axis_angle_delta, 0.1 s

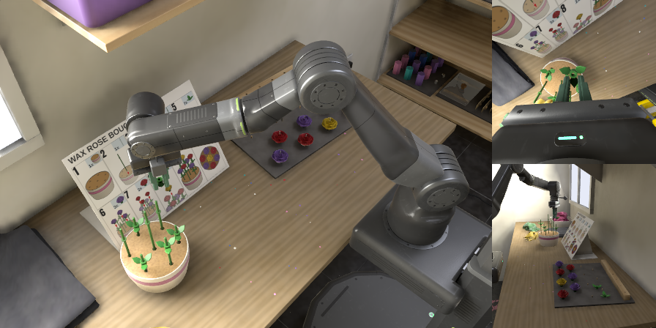R 537 433 1069, 0 0 -100, -45 -89 0, 15. Base. Camera -121 824 1988, 45 -47 -76, -72 -69 0

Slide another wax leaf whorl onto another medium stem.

position: -0.7 2.7 0.2; rotation: 0.14 0.19 -0.97 2.1; gripper: 1.3
base: 0.0 0.0 0.0
